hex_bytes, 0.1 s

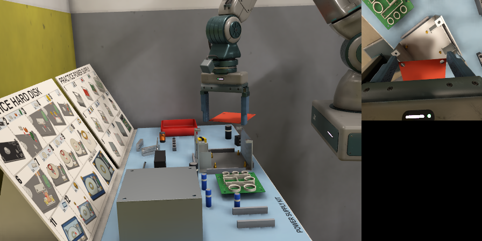R 107 222 915, 0 100 0, -88 0 48, 95. Base. Camera 369, -1 24 97, 100 3 0

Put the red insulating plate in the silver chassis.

88D7CA82C8017FC6C82DC800800800
